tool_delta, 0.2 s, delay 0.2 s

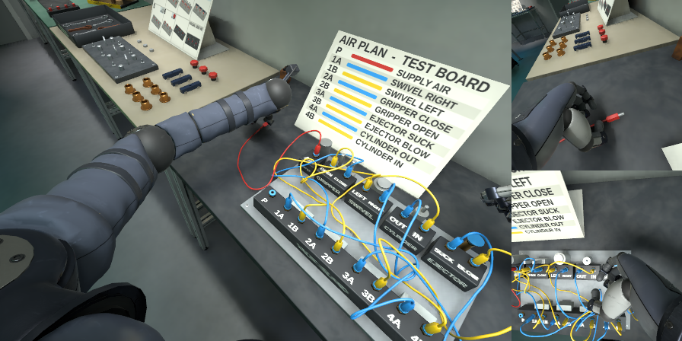R 370 344 236, -76 63 16, 65 71 27, 7, tips 17 32 107, 18 63 107, 7 44 74, -10 40 66, -22 39 60. L 18 501 656, 23 93 30, 80 0 -60, 13, tips 17 -27 107, 17 -67 108, 6 -43 74, -10 -40 66, -21 -39 60. Base. Head 26 49. Camera 528, 0 75 66, 100 0 0

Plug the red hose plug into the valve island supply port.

R500500500t500500500i500500500m500500500r500500500l500500500 L511501536498500504500t500501500i500500500m500500500r500500499l500500500 B500500500
